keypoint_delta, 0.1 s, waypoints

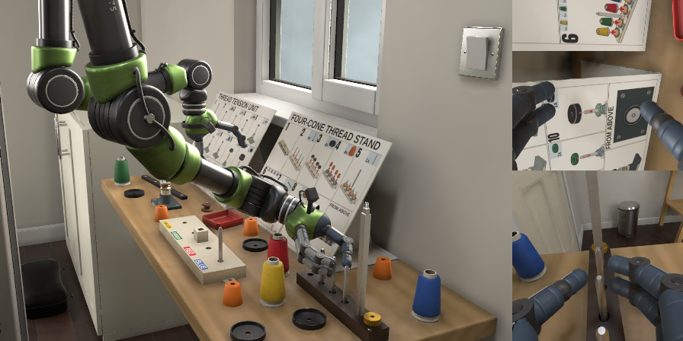R 148 429 928, 40 33 -86, -91 0 -42, 19, tips 0 -18 145, 12 18 146, -12 18 146. L -73 362 1460, 60 77 22, -72 64 -26, 81, tips 0 50 146, 12 -48 147, -12 -48 147. Base. Camera 513, 0 27 96, 100 -1 0

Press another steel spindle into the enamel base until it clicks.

R509507475497502500505502503t500500500i500500500m500500500 L500499500496503498503499500t500500500i500500500m500500500 B500500500
